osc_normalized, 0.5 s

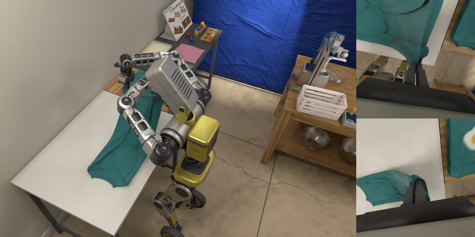R 521 -153 299, 7 1 -100, 6 -100 0, 4. L 301 -170 301, 6 0 -100, 7 -100 0, 5. Base. Camera -325 833 1385, 30 -62 -73, -88 -48 4

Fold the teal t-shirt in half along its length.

[-0.019, 0.237, -0.033, 0.000, 0.000, 0.000, 1.00, -0.017, 0.245, -0.031, 0.000, 0.000, 0.000, 1.00, 0.000, 0.000, 0.000]
